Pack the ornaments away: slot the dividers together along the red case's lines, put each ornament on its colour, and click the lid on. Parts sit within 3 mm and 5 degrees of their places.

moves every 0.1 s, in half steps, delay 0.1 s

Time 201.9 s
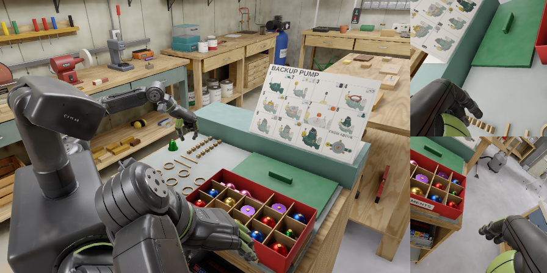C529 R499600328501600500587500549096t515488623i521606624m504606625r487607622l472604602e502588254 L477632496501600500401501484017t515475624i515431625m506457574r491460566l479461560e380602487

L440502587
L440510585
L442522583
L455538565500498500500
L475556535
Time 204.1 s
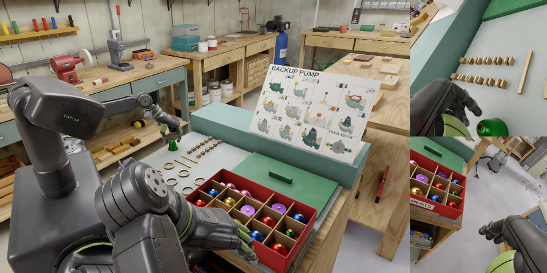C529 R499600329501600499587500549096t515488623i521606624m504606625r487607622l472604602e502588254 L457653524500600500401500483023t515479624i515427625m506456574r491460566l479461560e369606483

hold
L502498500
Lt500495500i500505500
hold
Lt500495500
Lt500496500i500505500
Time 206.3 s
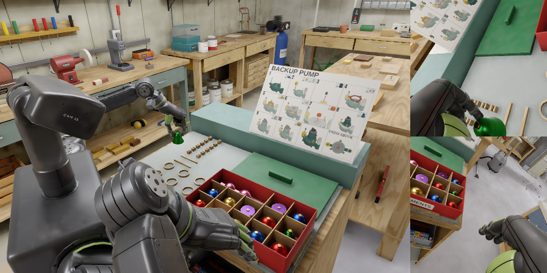C529 R499600328501600500587500549096t515488623i521606624m504606625r487607622l472604602e502588254 L469629496500600500401500483013t515472624i515434626m506456564r490459558l478459553e373603485

L540498401
L538500401
L538500403
L540500403
L540498401e572478512
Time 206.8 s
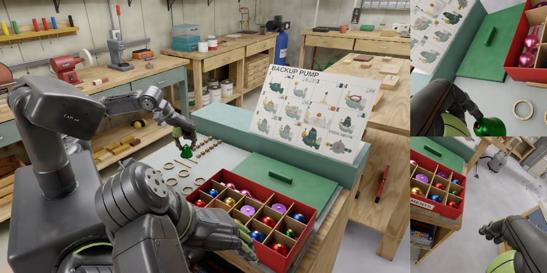C529 R499600328501600500587500549096t515488623i521606624m504606625r487607622l472604602e502588254 L479629469501600500401501483013t515472624i515434626m506455564r490459558l478459552e383600488

L540498401
L538498403
L540500403
L540500405
L538498405e604468478
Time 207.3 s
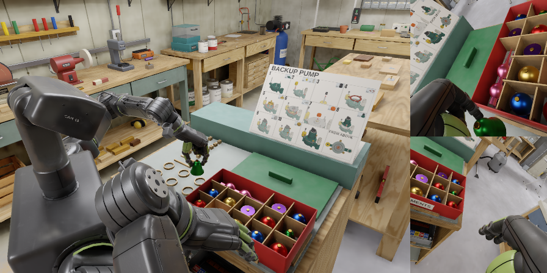C529 R499600328501600500587500549096t515488623i521606624m504606625r487607622l472604602e502588254 L491630442501600499401501484013t515472624i515434626m506455564r490459558l478459552e406595490

L538498403
L538500403
L538506403
L538516409
L534532419e589498446
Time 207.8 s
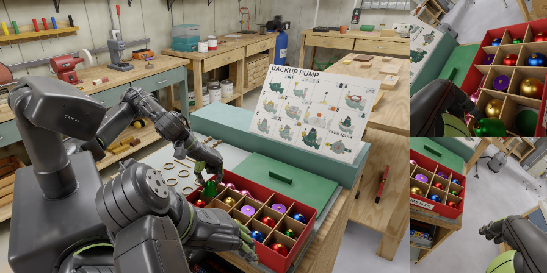C529 R499600328501600500587500549096t515488623i521606624m504606625r487607622l472604602e502588254 L501630416501600498401500484013t515472624i515434626m506455564r490459558l478459552e435588481

L521562450500500498500e559518465
L504586484
L496582502
L496562504
L498532502
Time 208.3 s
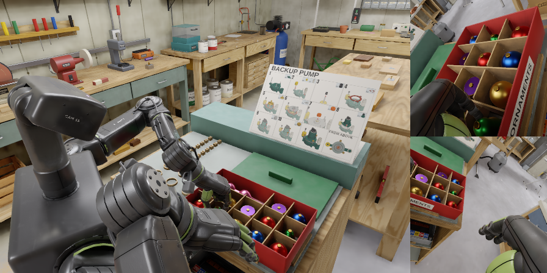C529 R499600328501600500587500549096t515488623i521606624m504606625r487607622l472604602e502587254 L505648407501600498401501484013t515472624i515434626m506455564r490459558l478459552e449594474

L498510500
hold
hold
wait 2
L496498502
L496496504
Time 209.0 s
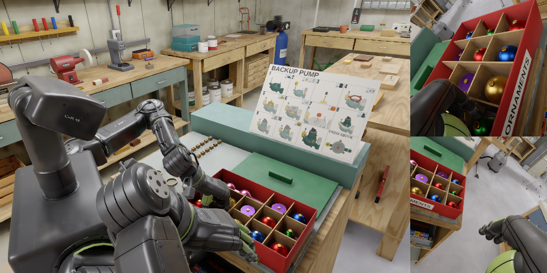C529 R499600328501600500587500549096t515488623i521606624m504606625r487607622l472604602e502588254 L505651407501600498401501484013t514472624i515434626m506455564r490459558l478459552e449597474

hold
hold
hold
Lt500496500i501505499
Lt500499500i500501500
Lt500502500i500498500
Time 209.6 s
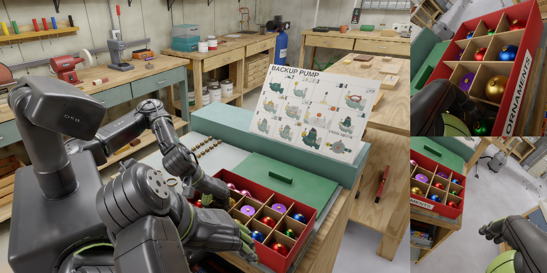C529 R499600328501600500587500549096t515488623i521606624m504606625r487607622l472604602e502588254 L505651407501600498401501484013t514473624i515434626m506455564r490459558l478459552e449597475

Lt500503500i500497500
hold
hold
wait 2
L496490500t501501499
L496468500
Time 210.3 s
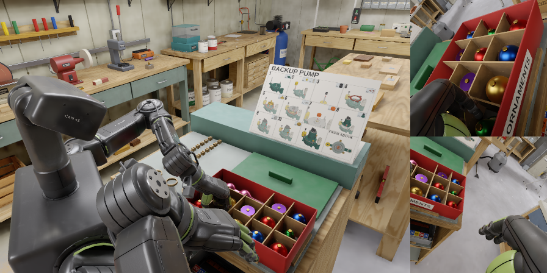C529 R499600328501600500587500549096t515488623i521606624m504606625r487607622l472604602e502588254 L505651407501600498401501484017t514475624i515431626m506455564r490459558l478459552e449597475

L496446502
L498432502i500499500m500500501r500500501l500500501e492456496
L498438500t500500501m500501505r500500503l501502503
L498464500i500500499m500501507r500500504
Li500501500m500501507r500501503l500501502
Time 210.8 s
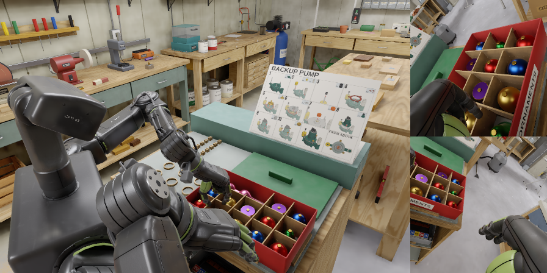C529 R499600328501600500587500549096t515488623i521606624m504606625r487607622l472604602e502588254 L505638407501600498401501484018t515476624i515430626m506456566r490459559l478459554e447589474

Li500501500m500501504r500500502l500500502
Lm500500502r500500502l500500502
Lm500500502r500500502
Ll500500502
Lt500502501i500497501m499500504r500501501
Lt500512502i500486502m499498517r500501501
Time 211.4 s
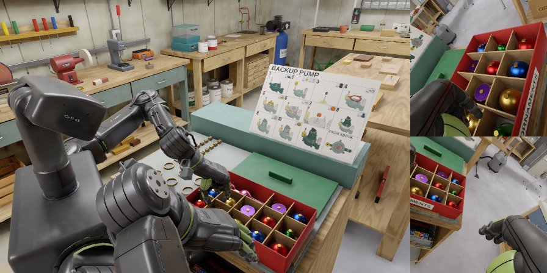C529 R499600328501600500587500549096t515488623i521606624m504606625r487607622l472604602e502588254 L505637407501600498401501484017t515476624i515431626m507457573r490459564l479461558e447589474

Lt500525501i503476501m498481539r500500502
Lt500531498i506471498m498448546r500500502l501500501
Lt500525497i506478497m500445534
Li506487497m502459512
Lm502480501
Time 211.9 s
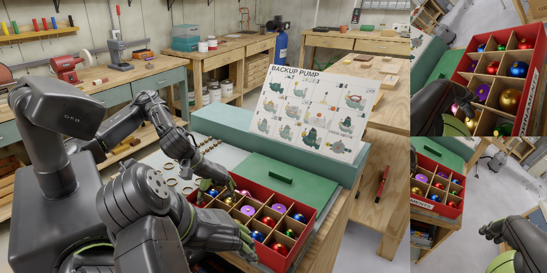C529 R499600328501600500587500549096t515488623i521606624m504606625r487607622l472604602e502588254 L505637407501600498401501484086t515507625i520399626m504414625r490460566l479461559e447589474

Lm501491499
hold
L500498504t500494501i500504501m500502499
L514486514500494500500t500484501i500512501m500511499
L531470529500488500500t500484501i500513501m500511500
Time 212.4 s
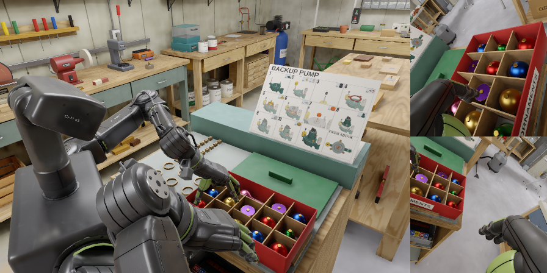C529 R499600328501600500587500549096t515488623i521606624m504606625r487607622l472604602e502588254 L505637407501600498401501484096t515511623i524395625m506395625r490460566l479461559e447589474

L553470547500480498500t500487500i500512500m500513500
L571480562500474498500t500487500i500511500m500512500
L583492570502470498500t500486500i500511500m500512500e514496488
L584498572502468498500t500485500i500511500m500512500
L584498572502468498500t500489500i500511500m500512500
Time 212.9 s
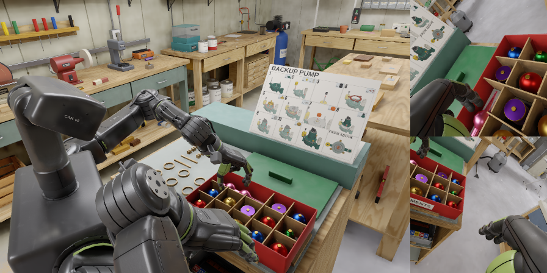C529 R499600328501600500587500549096t515488623i521606624m504606625r487607622l472604602e502588254 L520632420501600499406501465057t515487624i524415626m506414625r490460566l479461559e449587473

L582500572502468498500t500497500i500512500m500512500
L583498570502470496500t500498500i500505500m500505500
L584498572502470496500t500498500i500505500m500505500e537502465
L583500570502468496500t500497499i500502499m500501499r500500499e541500457
L583502570502468496500t500499500i500502500m500502500r499500500
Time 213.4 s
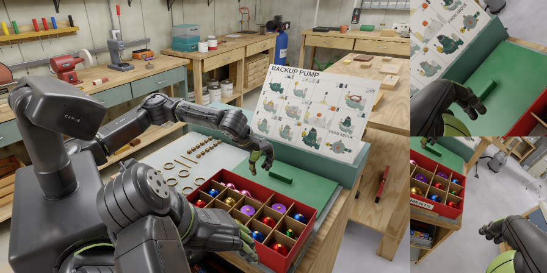C529 R499600328501600500587500549096t515488623i521606624m504606625r487607622l472604602e502588254 L544633439502600500420502440034t515477624i524429626m506428625r490460566l479461559e457589465

L579512566502470496500t500498500i500502500
L577522562502472496500t500500501i500500501
L555540545502480496500t500497500i500502500m500501500
L527558525502490496500t500501500i500499500
L508552510t500501500
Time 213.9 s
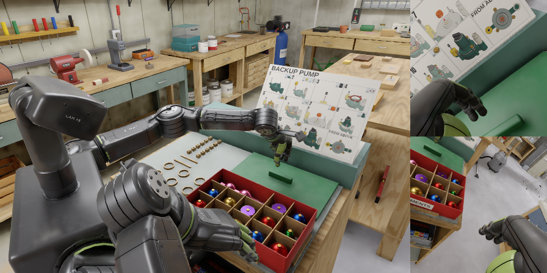C529 R499600328501600500587500549096t515488623i521606624m504606625r487607622l472604602e502588254 L563639456502600502438503421030t515475625i524431626m506430625r490460566l479461559e470594450

L500524504i500499500
L498502500
hold
hold
hold
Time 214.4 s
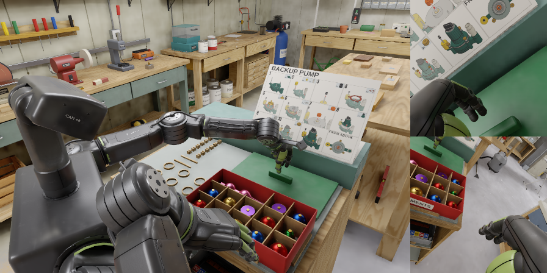C529 R499600328501600500587500549096t515488623i521606624m504606625r487607622l472604602e502587254 L565646457504600503439504421030t515476625i524430626m506431625r490460566l479461559e471598449

L496522502
L496544504
L496550504e504522500
L498538502e502514498
L498520500
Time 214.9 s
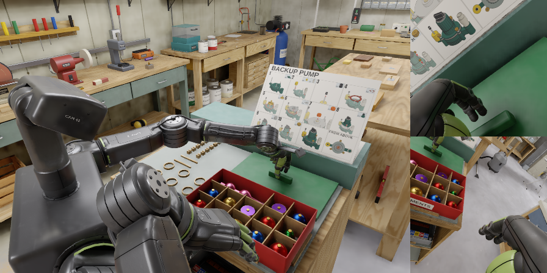C529 R499600328501600500587500549096t515488623i521606624m504606625r487607622l472604602e502587254 L564653458503600503439504421030t515476625i524431626m506431625r490460566l479461559e471602450

hold
hold
hold
Lt500494500i500506500m500505500
hold
Lt500494500i500506500m500505500
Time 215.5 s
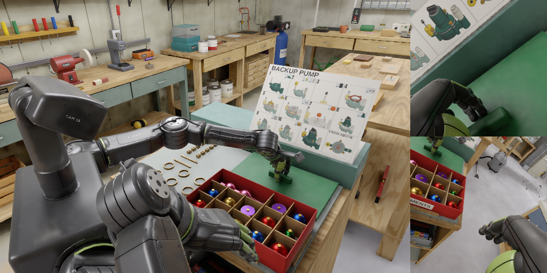C529 R499600328501600500587500549096t515488623i521606624m504606625r487607622l472604602e502588254 L565656457504600503439504421028t515475625i524432626m506432625r490460566l479461559e471603449

Lt500495500i500506500m500505500
Lt500495500i500506500m500505500
Lt500497500i500506500m500505500
Lt500501499i500502499m500505500
Lt501491497i499505498m500503498
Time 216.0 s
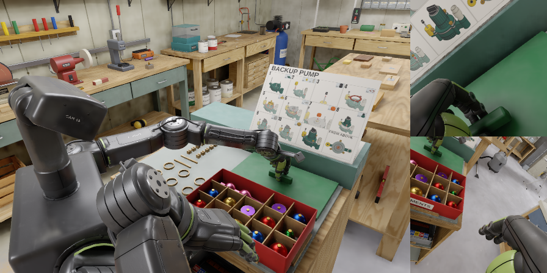C529 R499600328501600500587500549096t515488623i521606624m504606625r487607622l472604602e502588254 L565656457504600503439504421014t515468625i524441626m506440626r490460566l479461559e471603449

L496498500t502477492i498510496m500507496r500500497l500500498
Lt504465485i497516494m499512493
L498492500t504465484i497517493m499514493l501500497
L498468500i497518492m499515492r500500497
L498440500l501499498
L496412500r500500497l500500498
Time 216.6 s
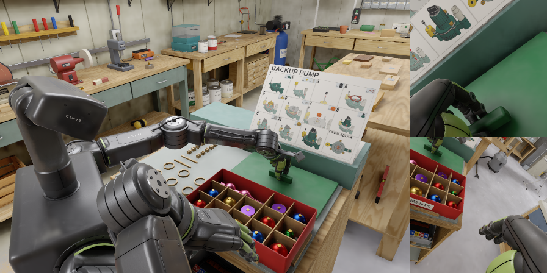C529 R499600328501600500587500549096t515488623i521606624m504606625r487607622l472604602e502588254 L565654457503600503439504421010t515466624i524441626m505440625r490460563l479461557e471602449

L492402496t505466484r500500497l500500498
L477418473
L457448447i495517493r500499497l500499498e482460520
L441472431e479468526
L436486425e482478522
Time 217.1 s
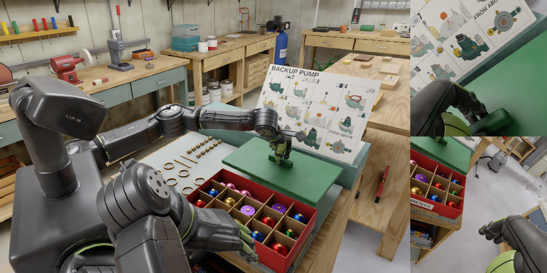C529 R499600328501600500587500549096t515488623i521606624m504606625r487607622l472604602e502588254 L561634451504600503439504421010t514466624i524442625m505440625r490460559l478460554e469591451

L434496421r500499499l500499498e490488514
L436498419e492486506
L436498419
L434498421500498502500i498519492r500499499
L436498421
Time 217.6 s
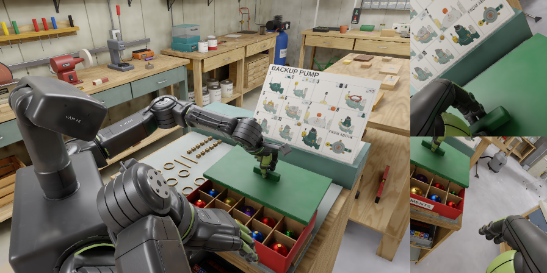C529 R499600328501600500587500549096t515488623i521606624m504606625r487607622l472604602e502588254 L544633430505600503439505421010t515466624i522441626m505441624r490459557l478459551e465587455

L438502423
L445508431e510494482
L457514449e508488482
L475510471e504486486
hold
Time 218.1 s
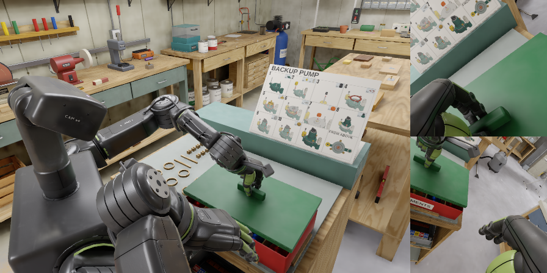C529 R499600328501600500587500549096t515488623i521606624m504606625r487607622l472604602e502587254 L530634411504600503440505420010t515466624i523441626m505441624r490458556l478459551e467585452

L496496500
hold
hold
hold
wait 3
L496498498496502498500
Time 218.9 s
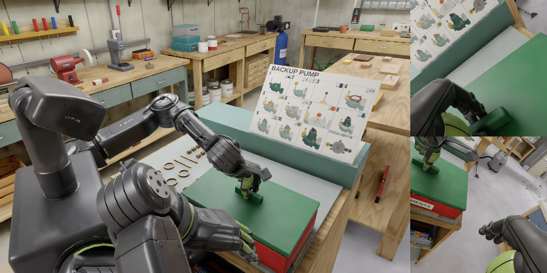C529 R499600328501600500587500549096t515488623i521606624m504606625r487607622l472604602e502587254 L529635410504600502440504420010t515466624i523441626m505441624r490458556l478459551e467584451

L496500496494504498500
L498504498496504498500
L498506500
L498510502
L498510502
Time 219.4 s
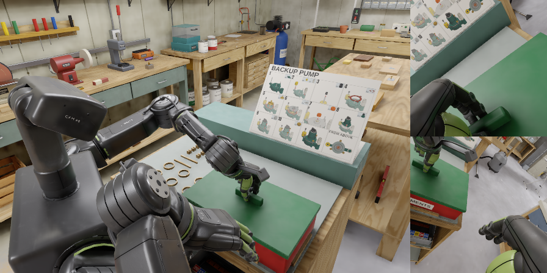C529 R499600328501600500587500549096t515488623i521606624m504606625r487607622l472604602e502587254 L529636409505600499438503422010t515466624i523441626m505441624r490458556l478459551e466585452

L496510500
L496508500
L498506500
hold
L498498500
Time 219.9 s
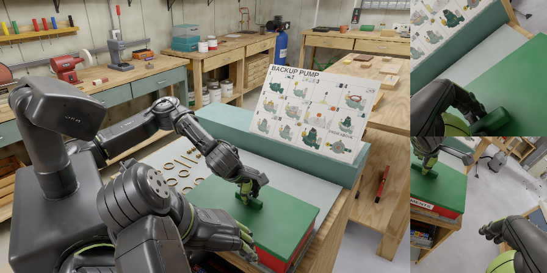C529 R499600328501600500587500549096t515488623i521606624m504606625r487607622l472604602e502588254 L529640409505600500438503422010t515466624i523441626m505441624r490458556l478459551e467587453

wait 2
L498504500
L498512500
L496520500
L498526500
L498532502
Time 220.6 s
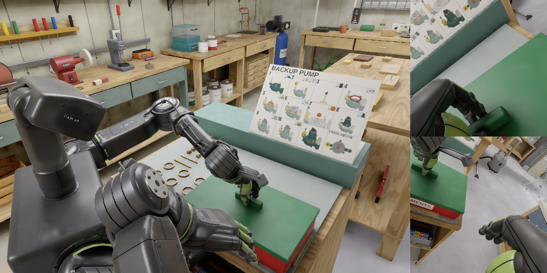C529 R499600328501600500587499549096t515488623i521606624m504606625r487607622l472604602e502588254 L529640409506600500438504421010t514466624i523441626m505441624r490458556l478459551e467588453

L498536500
hold
hold
L500524502
L500512502
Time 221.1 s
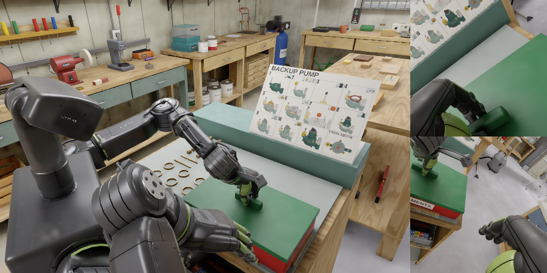C529 R498600328501600500587499549096t515488623i521606624m504606625r487607622l472604602e502588254 L529641409507600500438504421010t514465624i523441625m505440624r490458556l478459551e467589453

L498502500
L498494500
L498494500
hold
hold
